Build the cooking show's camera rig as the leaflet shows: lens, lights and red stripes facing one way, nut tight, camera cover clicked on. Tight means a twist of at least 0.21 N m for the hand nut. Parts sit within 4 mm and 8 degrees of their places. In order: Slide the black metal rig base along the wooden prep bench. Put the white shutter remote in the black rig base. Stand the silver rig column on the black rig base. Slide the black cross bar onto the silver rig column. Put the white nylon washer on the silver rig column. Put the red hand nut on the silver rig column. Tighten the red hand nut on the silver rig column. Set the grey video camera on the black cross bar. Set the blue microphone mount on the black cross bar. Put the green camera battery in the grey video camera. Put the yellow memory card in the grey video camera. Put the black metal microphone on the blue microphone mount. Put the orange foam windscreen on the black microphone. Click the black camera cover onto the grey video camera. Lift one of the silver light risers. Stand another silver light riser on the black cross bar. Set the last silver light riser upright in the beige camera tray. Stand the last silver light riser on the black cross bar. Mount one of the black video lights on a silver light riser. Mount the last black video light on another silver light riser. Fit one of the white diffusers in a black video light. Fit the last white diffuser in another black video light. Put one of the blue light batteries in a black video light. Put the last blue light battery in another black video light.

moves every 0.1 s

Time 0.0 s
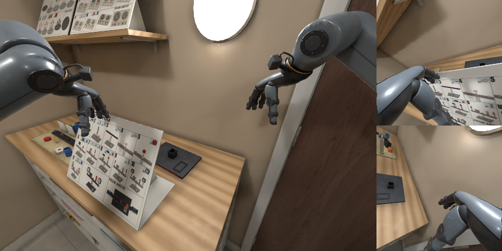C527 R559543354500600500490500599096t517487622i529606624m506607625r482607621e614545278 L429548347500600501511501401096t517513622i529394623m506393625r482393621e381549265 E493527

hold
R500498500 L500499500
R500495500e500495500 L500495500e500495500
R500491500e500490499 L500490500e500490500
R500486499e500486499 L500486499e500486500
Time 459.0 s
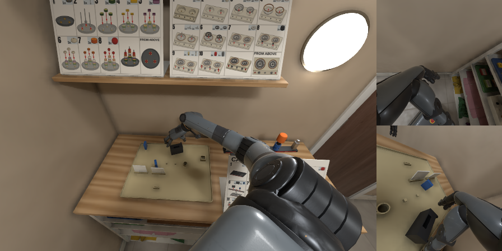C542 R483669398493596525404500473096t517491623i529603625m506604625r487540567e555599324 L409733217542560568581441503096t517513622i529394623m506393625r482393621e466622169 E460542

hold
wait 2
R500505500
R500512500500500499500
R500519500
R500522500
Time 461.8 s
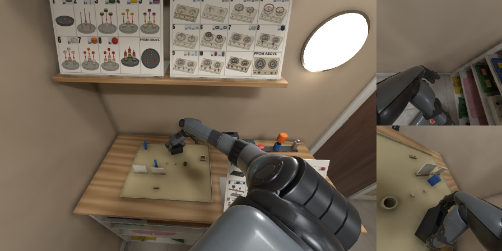C542 R483681398494597525404501473075t516502624i528593625m506593625r487541562e549602323 L409733217542560568581441503096t517513622i529394623m506393625r482393621e466622169 E460542

R500496500r500500497
R500494500
R500493500
R500493500r500501497
R500493500
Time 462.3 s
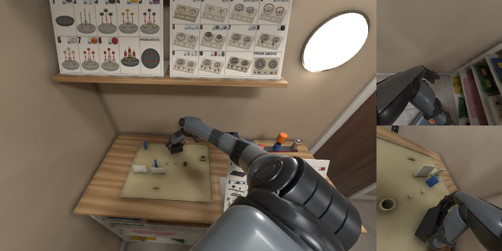C542 R483678398494597525404501473075t516502624i528593625m506593625r487541558e551602323 L409733217542560568581441503096t517513622i529394623m506393625r482393621e466622169 E460542

hold
R500498500
Rt503524499r500501499
hold
hold
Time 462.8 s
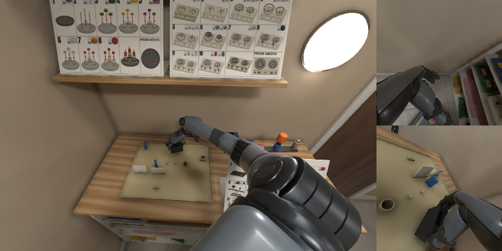C542 R483677398494597525404501473075t517502624i528593625m506593625r486542556e551601323 L409733217542560568581441503096t517513622i529394623m506393625r482393621e466622169 E460542

hold
hold
R499499499
hold
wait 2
R504494499500503500500
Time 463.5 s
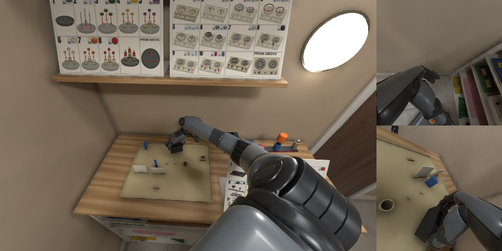C542 R483676397494597525404501473075t517502624i528593625m506593625r486542556e551601323 L409733217542560568581441503096t517513622i529394623m506393625r482393621e466622169 E460542

R507488499500506500500
R512485498500510500500
R515484497500513500500
R518482497500516500500
R519481496500518500500
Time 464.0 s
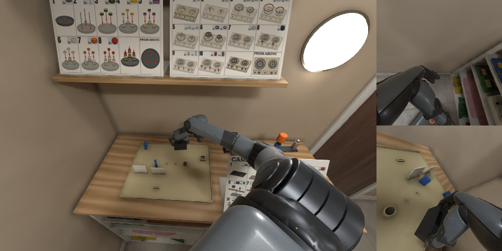C542 R491668396500597526400501497075t517502624i528593625m506593625r486542556e564601319 L409733217542560568581441503096t517513622i529394623m506393625r482393621e466622169 E460542

R519480496500518501500
R520480496500519501500
R520480497500519500500
R520481496500519500500
R520480496500519500500
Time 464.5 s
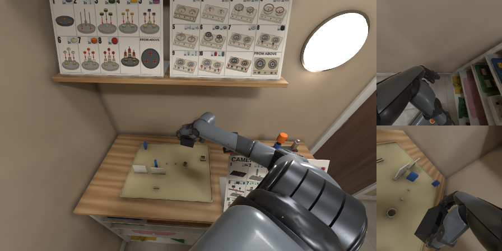C542 R501658394508596525404500529075t517502624i528593625m506593625r486542556e578600310 L409733217542560568581441503096t517513622i529394623m506393625r482393621e466622169 E460542

R519480496499518500500
R513476492500518500500
R508472488500519499500
R504468484500519499500
R501465481500519500500
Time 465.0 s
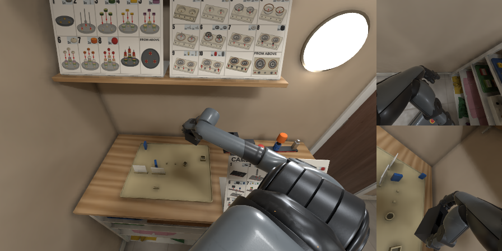C542 R508642388517596521423500563075t517502624i528593625m506593625r486542556e584602302 L409733217542560568581441503096t517513622i529394623m506393625r482393621e466622169 E460542

R499464480500519500500
R499464480499518500500
R499464480499518499500
R501465481500519499500
R510468485500519499500t501524499
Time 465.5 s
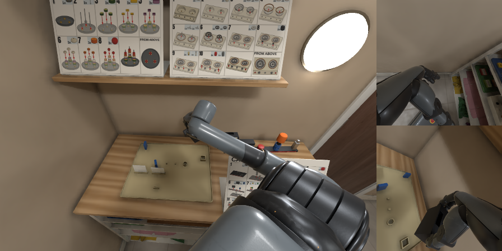C542 R509622377522596514450499587075t517502624i528593625m506593625r486542556e582604301 L409733217542560568581441503096t517513622i529394623m506393625r482393621e466622169 E460542

R522471490499518499500
R535474497499518500500
R545479501499518500500
R550484500499517499500
R552489498499516499500
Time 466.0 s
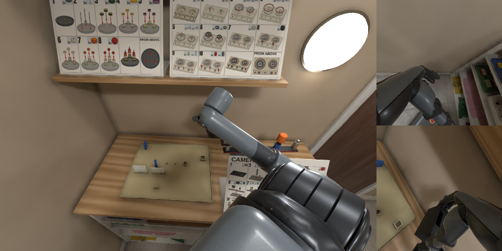C542 R531610375525597506482499598075t517502624i528593625m506593625r486542556e585604297 L409733217542560568581441503096t517513622i529394623m506393625r482393621e466622169 E460542

R553494496499515499500
R554498494499513499500
R554499494499513499500
R554499494500513499500
R554500494500513499500
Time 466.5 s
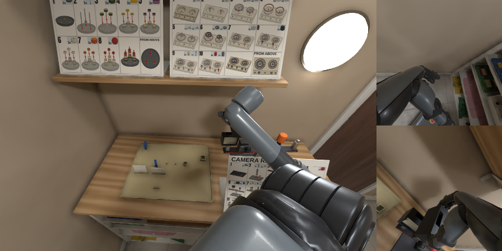C542 R558609372526597499505499600075t517502624i528593625m506593625r486542556e591605283 L409733217542560568581441503096t517513622i529394623m506393625r482393621e466622169 E460542

R554500494499513499500
R553499494499513499500
R553499493500513499500e507496481
R553499493500513499500
R554499493500513499500
